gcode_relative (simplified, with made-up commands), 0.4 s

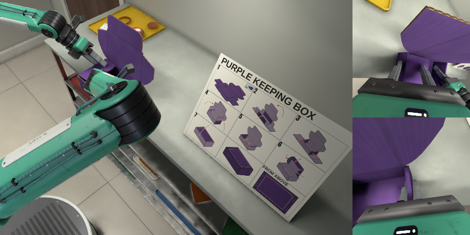R 649 -56 25, 59 2 -80, 3 -100 0, 9. L 640 144 78, 42 -44 -79, 4 -87 50, 50. Base. Camera 267 -668 802, 43 45 -78, 72 -69 0

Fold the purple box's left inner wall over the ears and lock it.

T1 G91 G1 X0.1 Y-0.3 Z0.1 A0.0 B0.0 C0.0 S7.8
T2 G91 G1 X0.4 Y-5.5 Z-24.6 A20.5 B-0.2 C-0.1 S50.3
